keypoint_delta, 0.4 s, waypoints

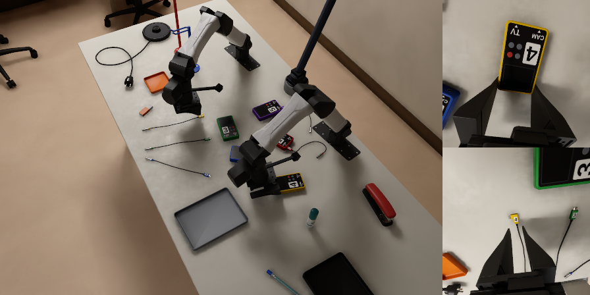R -108 1138 1026, 1 100 0, 34 0 -94, 24. L 177 1161 696, 24 97 4, 18 0 -98, 65. Camera 1178, -1 80 60, 100 1 0

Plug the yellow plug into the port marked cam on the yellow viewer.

R505525498501499502499499502 L500500500498500510502500490
